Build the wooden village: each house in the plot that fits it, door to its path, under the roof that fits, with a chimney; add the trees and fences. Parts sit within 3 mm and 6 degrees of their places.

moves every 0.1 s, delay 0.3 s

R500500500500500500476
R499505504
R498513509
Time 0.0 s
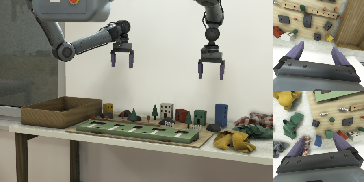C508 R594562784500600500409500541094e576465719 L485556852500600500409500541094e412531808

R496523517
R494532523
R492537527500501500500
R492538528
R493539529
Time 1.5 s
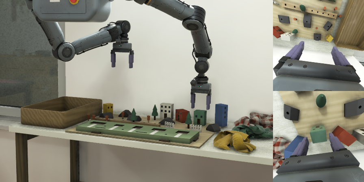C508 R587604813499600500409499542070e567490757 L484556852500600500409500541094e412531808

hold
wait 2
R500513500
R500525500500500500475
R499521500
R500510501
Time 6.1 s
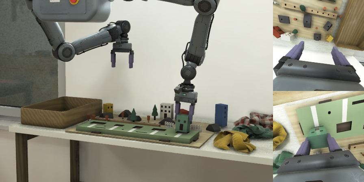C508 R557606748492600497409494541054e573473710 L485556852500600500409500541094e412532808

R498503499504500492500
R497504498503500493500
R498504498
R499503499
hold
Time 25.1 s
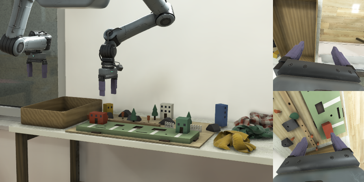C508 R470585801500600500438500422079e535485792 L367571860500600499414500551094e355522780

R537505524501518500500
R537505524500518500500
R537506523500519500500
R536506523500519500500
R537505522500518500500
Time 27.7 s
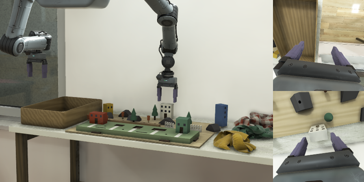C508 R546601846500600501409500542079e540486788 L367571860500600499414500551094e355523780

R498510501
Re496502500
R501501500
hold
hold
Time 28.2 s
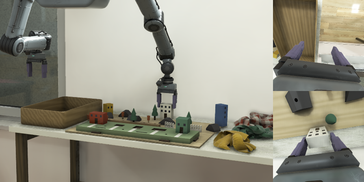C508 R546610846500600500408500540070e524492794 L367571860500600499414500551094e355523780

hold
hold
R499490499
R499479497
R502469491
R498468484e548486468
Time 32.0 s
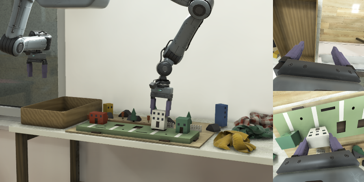C508 R531603760492600495409495541064e570477724 L367571860500600499414500551094e355523780

R501501500503500496500
R497503498505500492500
R497504498504500493500
R499505499
hold
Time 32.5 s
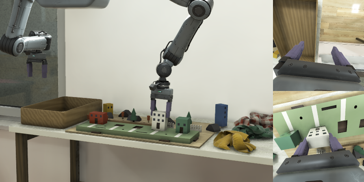C508 R531604760496600498408497540064e569478724 L367571860500600499414500551094e355523780

hold
hold
R500500500500500500510
hold
hold
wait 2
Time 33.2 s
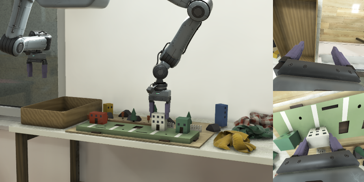C508 R530606759500600500408500540065e569479724 L367571860500600499414500551094e355523780

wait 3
R499489500
R499477500
R501474500
R501478500
R500487500
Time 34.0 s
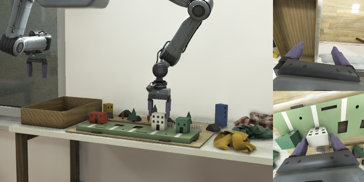C508 R530601759500600500408500540074e570476722 L367571860500600499414500551094e355523780

hold
hold
hold
B502496500
B506484500
B511470500
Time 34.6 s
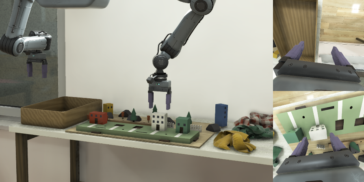C508 R530595759500600500408500540074e571473720 L367571860500600499414500551094e355523780

B515460500
B515459500
B512468500
B506484500
hold
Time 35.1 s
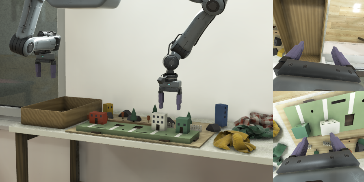C508 R545595758500600500408500540074e583473719 L382571859500600499414500551094e367523780

hold
R499500500
hold
hold
hold
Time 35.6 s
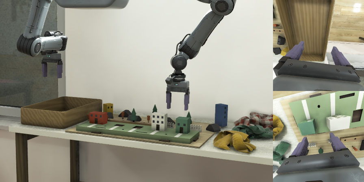C508 R551595758500600500408500540074e592473719 L388571859500600500414500551094e376523779

R509496507500502500492
R519492516500505500500
R530492526500508500500
R537495533500509500500
R541497537500510500500
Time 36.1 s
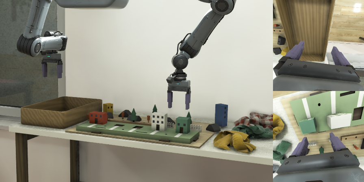C508 R554594760500600500409500542074e592472719 L388571858500600499414500551094e376523779

R541498537500510500500
R541498536500510500500
R541499536500510500500e500502523
R542499536500511500500
R542499537500511499500
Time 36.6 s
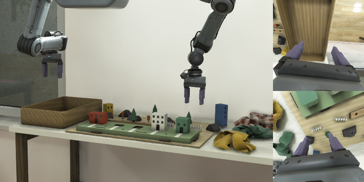C508 R575591778500600500418500558066e593471724 L388571859500600499414500551094e376523779

R541500536500510499500
R541501536500510500500
R542502536500510500500
R539504534500509500500
R528509523500507499500
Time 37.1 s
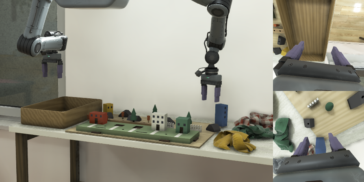C508 R599591797500600500432500573066e592474738 L388571859500600499414500551094e376523779

R516512512500504499500
R507510504500502499500
hold
hold
R501500499
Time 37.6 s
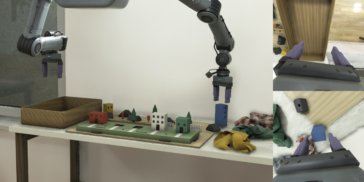C508 R614595810499600500442500581066e584481759 L388571859500600499414500551094e376523779

hold
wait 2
R500514500
R500526500500499500475
R498522501
R500510501
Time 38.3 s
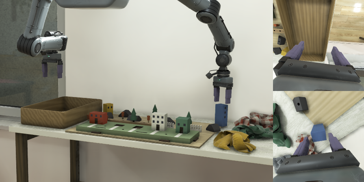C508 R614595810500600500442500581066e584481760 L388571859500600499414500551094e376523779

R502503500
hold
hold
hold
hold
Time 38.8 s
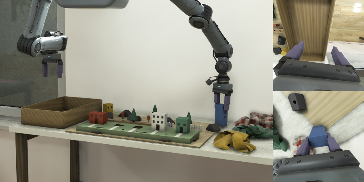C508 R614604811500600500441500581051e576487767 L388571859500600499414500551094e376523779

R499489499500497500500
R498477499500494500500
R495466498500489500500e529473473
R487462496500484501500
R478465491500481501500
R472471488500481500500
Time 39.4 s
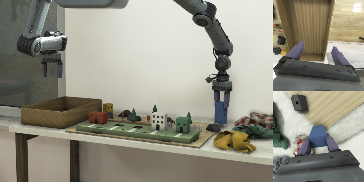C508 R614599810501600500438500578050e582484761 L388571858500600499414500551094e376523779

R466478487499481500500
R463482487499481501500
R462487486500482501500
R461490485500482501500
R460493484500482501500
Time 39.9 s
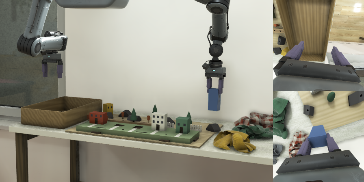C508 R601582805501600500415501553050e593471745 L388571858500600499414500551094e376523779

R460494485500481500500
R460495485500481500500
R461496485500482501500
R461496484499482501500e500500500
R460495484499482500500e500500503
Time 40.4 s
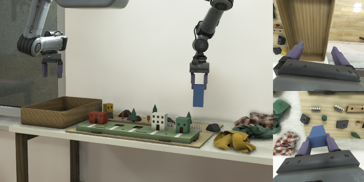C508 R580576798501600500402500520050e595467737 L388571859500600499414500551094e376523779

R460495486500482500500
R461496485500482500500
R461496484500481500500
R460497485500481500500
R460499485500482501500
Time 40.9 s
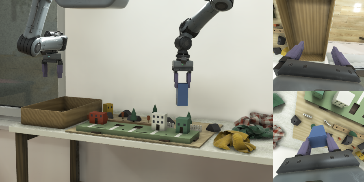C508 R558574790500600500401500485050e595468737 L388571859500600499414500551094e376523779

R460500484500482501500
R461501484500482500500
R461504485499482500500e487517524
R461508485499482500500e485519525
R462512486500482500500e482523522
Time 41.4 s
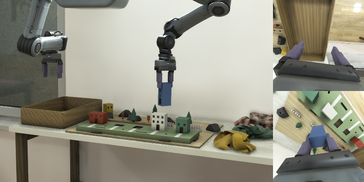C508 R536573781500600500413500451050e592474742 L388571859500600499414500551094e376523779

R465519486500481500500e480525518
R468524487500481500500e480524514
R474529489500482501500e481521509
R480533492500483501500
R489530496500487500500
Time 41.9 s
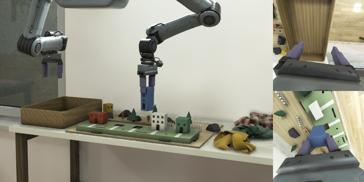C508 R514579774500600500435500424050e583486754 L388571859500600499414500551094e376523779

R496523498500492500500
R499513499500496500500
R500504500
hold
hold
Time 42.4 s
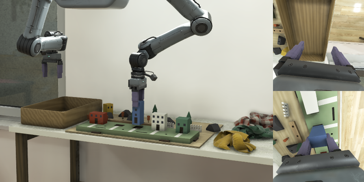C508 R505595770500600500458500409050e575495757 L388571859500600499414500551094e376523779

hold
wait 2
R502501501499500503500
R504501502499500506500
R506501502499500507500
R504501501499500506500
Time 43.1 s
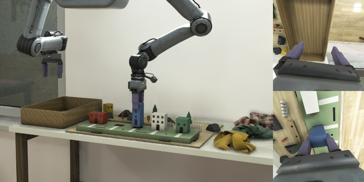C508 R505596770499600500459499409050e575495757 L388571859500600499414500551094e376523779

R502502501499500504500
R501504501
R502503501
R502501500500500499500
R499501499502500494500
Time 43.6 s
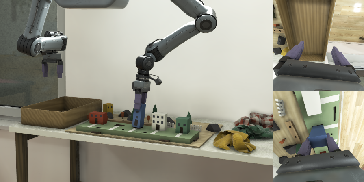C508 R507597771490599498459494409050e580491753 L388571859500600499414500551094e376523779

R495503498503500490500
R495505499502501492500
R498505499
hold
hold
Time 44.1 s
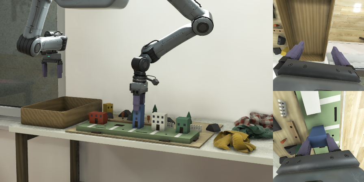C508 R506599771499600500459500409050e575496756 L388571859500600499414500551094e376523779

R500500500
Re499499504
hold
hold
R500500500500500500510
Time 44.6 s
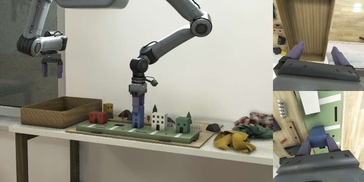C508 R506600771499600501458500409050e575496756 L388571859500600499414500551094e376523779

hold
hold
hold
hold
hold
hold
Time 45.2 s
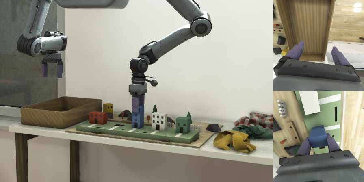C508 R506600771500600501459500409060e575496757 L388571859500600499414500551094e376523779

hold
R500489500
R500477500
R501474500
R500478500
R500488500
R500497500
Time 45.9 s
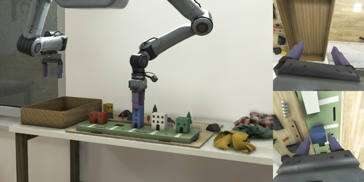C508 R506592771499600501459500409060e577494756 L388571859500600499414500551094e376523779

R500500500
hold
B500501500
B500507500
B500517500
B500529500
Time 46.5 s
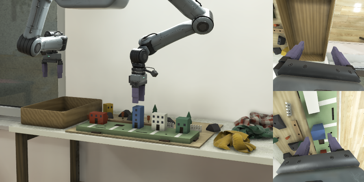C508 R506589771500600501458500409060e577493757 L388571859500600499414500551094e376523779

B500541500
B500550500
B500557500
B500561500
B500563499
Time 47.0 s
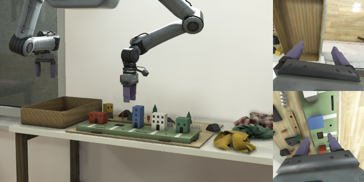C508 R492589776500600501458500409060e566493761 L375571864500600499414500551094e365523784

B500562499
B500560500
B500554500
B500546500
B500536500
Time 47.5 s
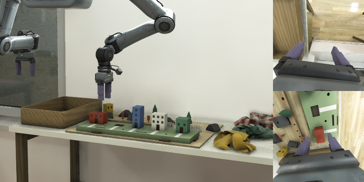C508 R461589790499600501458500409060e536493775 L344571879500600500414500551094e334523798

B500525500
B500513500
hold
hold
hold
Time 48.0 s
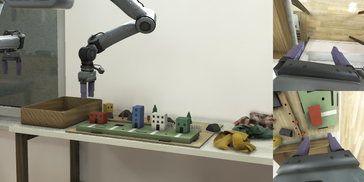C508 R442589799499600501458500409060e514493785 L325571887500600499414500551094e313523807

hold
hold
hold
R502495506500506500490
R504490512500512500500
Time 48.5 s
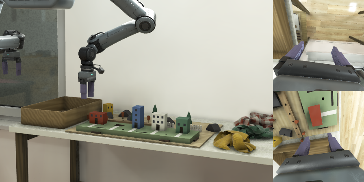C508 R442589799500600501458500409060e514493785 L325571887500600499414500551094e312523808

R506492519500516500500
R506497522500518500500
R507500524500518500500
R507501524500518500500
R508502525500519500500
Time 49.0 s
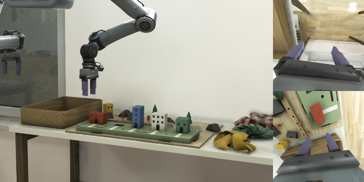C508 R444586805500600501442500419050e514492785 L325571887500600499414500551094e312523808

R507503524500519500500
R507504524500518500500
R506505524500518500500e496500509
R507505524500518500500
R507504525500518500500
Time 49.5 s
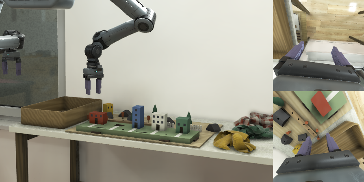C508 R448587818500600501417500444050e513492788 L325571887500600499414500551094e312523808

R507504523500518500500
R507505524500518500500
R507505524500518500500
R507505524500518500500
R507505523500518500500
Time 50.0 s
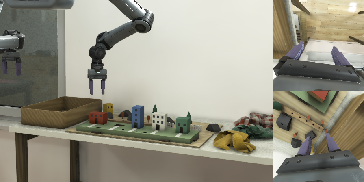C508 R453590831500600500403500476050e510493792 L325571887500600499414500551094e312523808

R507505523500518500500
R507506524500518499500
R507506524501518499500
R507506524501518500500
R507506523500518500500
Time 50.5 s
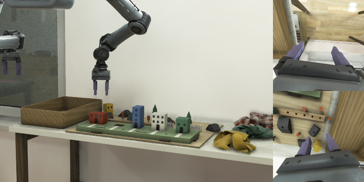C508 R457593845500600500401500511050e506495796 L325571887500600499414500551094e312523808

R507507523500519500500e489500512
R507507523500518500500
R507508524500518500500
R507509523500518500500
R506511521501518500500
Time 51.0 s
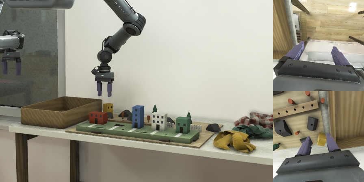C508 R461596857500600500411500545050e500497801 L325571887500600500414500551094e312523808

R506513519501518500500
R504516513500514500500
R502516507500509500500
R500510502
R500504500
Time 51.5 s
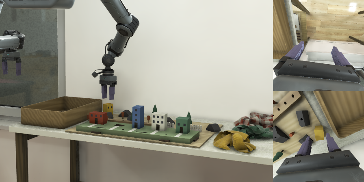C508 R465603869500600500431500572050e492498808 L325571887500600500414500551094e312523808

hold
hold
hold
hold
hold
R500513498
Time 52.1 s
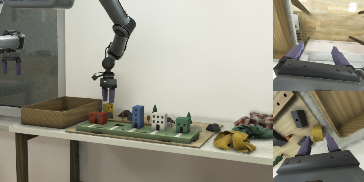C508 R465606870500600500435500576050e488500809 L325571887500600499414500551094e312523808

R499525497500499500475
R498521497
R500510500
R502504500
hold
R499500500
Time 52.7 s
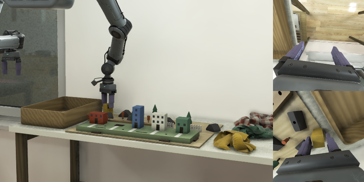C508 R464614869500600500434500575050e483502810 L325571887500600499414500551094e312523808

hold
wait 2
R500490499500497500500
R500479497500493500500
R504475490500487500500e528491491
R505477482500483500500e531490488
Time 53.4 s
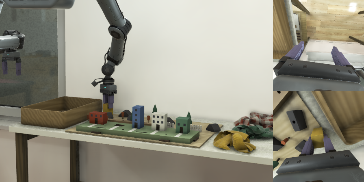C508 R465615869500600500434500575034e482502810 L325571887500600499414500551094e312523808

R506483475500482500500
R506488472500481500500
R506491470499481500500
R506494470499481500500
R507496470500482500500
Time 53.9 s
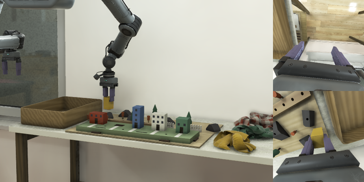C508 R466603862500600501417500556034e497498804 L325571887500600499414500551094e312523808

R507497469500482500500
R507498469500481500500
R507500469500481500500
R507500469499482501500e516490484
R507500469499482501500
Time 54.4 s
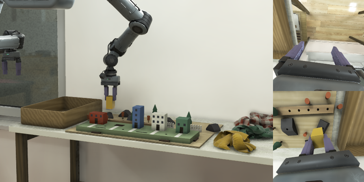C508 R470600845501600500403500524034e509495792 L325571887500600499414500551094e312523808

R507499470500481500500
R506500469500481500500
R507501469500481500500
R507500469500482500500
R507500469500482500500
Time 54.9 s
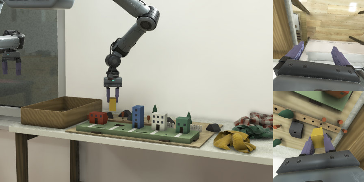C508 R473600828500600500401500487034e517490782 L325571887500600499414500551094e312523808

R507500469500481500500
R507500469500481500500e510488484
R507500469500482500500
R507501470500482500500
R507502469500481500500
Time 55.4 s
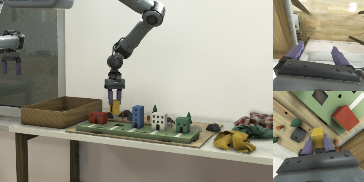C508 R477600809500600500413500450034e524483769 L325571887500600499414500551094e312523808

R507502469500481500500
R507503469500481500500
R507505470500481500500
R506507472500482500500
R504511479500486500500
